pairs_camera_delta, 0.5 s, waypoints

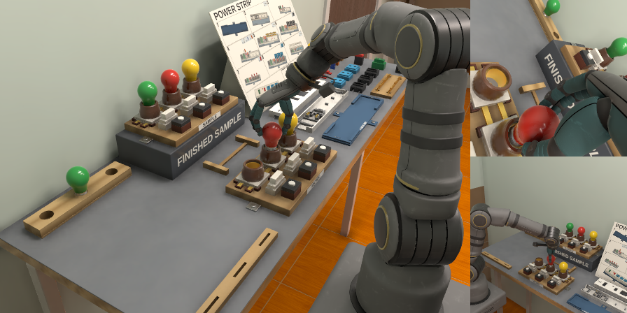R 79 -58 960, 0 84 54, -100 -2 3, 37, tips 12 13 105, 20 63 105, 5 63 105. Base. Camera 578, 0 -84 -54

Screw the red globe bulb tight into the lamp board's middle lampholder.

position x=+1 y=+2 z=+2 rotation rx=-0.2 ry=+46.0 rz=+29.7 grip=-15 thumb thumb_x=+2 thumb_y=+18 thumb_z=-4 index index_x=-1 index_y=-8 index_z=-1 middle middle_x=+0 middle_y=-8 middle_z=-2 | base forward=+0 left=+0 turn_left=+0.0
